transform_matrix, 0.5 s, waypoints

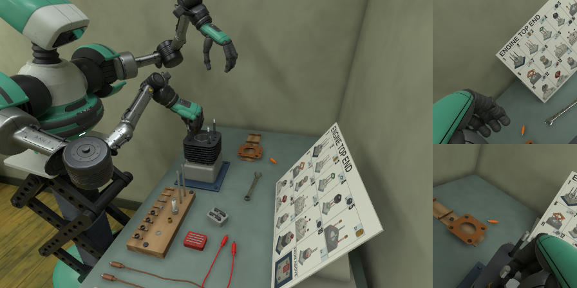R 429 176 184, 1 25 -97, 98 18 6, 3, tips 16 35 124, 16 60 126, 7 45 62, -10 43 56, -22 42 51. L 503 232 394, 0 0 -100, -99 17 0, 52, tips 15 -13 124, 21 -81 126, 4 -81 125, -13 -81 122, -27 -83 109. Base. Camera 730 -597 582, -24 84 -49, 96 27 -1
right matrix: -0.189 0.982 0.013 0.429 0.951 0.180 0.251 0.176 0.244 0.060 -0.968 0.184; gripper: 0.003; thumb: 0.016 0.035 0.124; index: 0.016 0.060 0.126; middle: 0.007 0.045 0.062; ring: -0.010 0.043 0.056; little: -0.022 0.042 0.051
left matrix: -0.170 -0.985 -0.002 0.503 -0.985 0.170 0.002 0.232 -0.002 0.002 -1.000 0.394; gripper: 0.052; thumb: 0.015 -0.013 0.124; index: 0.021 -0.081 0.126; middle: 0.004 -0.081 0.125; ring: -0.013 -0.081 0.122; little: -0.027 -0.083 0.109
base: 0.000 0.000 0.000

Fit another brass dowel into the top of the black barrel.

right matrix: -0.189 0.982 0.014 0.430 0.951 0.180 0.251 0.173 0.244 0.061 -0.968 0.188; gripper: 0.009; thumb: 0.015 0.030 0.124; index: 0.015 0.064 0.126; middle: 0.007 0.044 0.071; ring: -0.010 0.041 0.063; little: -0.022 0.040 0.056
left matrix: -0.170 -0.985 -0.002 0.503 -0.985 0.170 0.003 0.232 -0.003 0.002 -1.000 0.394; gripper: 0.053; little: -0.028 -0.083 0.109
